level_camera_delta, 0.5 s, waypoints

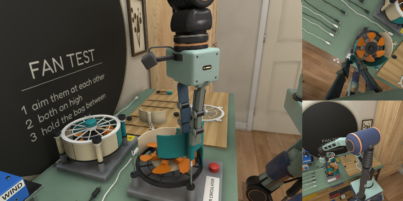R 73 227 383, 0 100 0, -42 0 91, 23. Base. Camera 442, -2 36 93, 100 6 0

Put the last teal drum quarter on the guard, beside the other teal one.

R500511500500501500477
